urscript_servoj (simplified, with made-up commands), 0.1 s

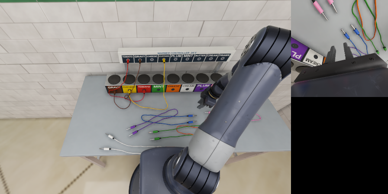R joints 33 46 96 19 43 -118, 437 -180 888, 8 22 -97, -95 32 0, 28. Torso joints 557. Base. Head 0 55. Camera 13 153 1572, 57 0 -82, 0 -100 0
servoj([0.5692, 0.8011, 1.6679, 0.3377, 0.7590, -2.0674])
rq_move(190)
set_torso([0.557])
set_base([0.000, 0.000, 0.0000])
set_head([0.0014, 0.9587])

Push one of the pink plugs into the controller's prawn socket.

servoj([0.6662, 0.9033, 1.5086, 0.2718, 0.8535, -2.2400])
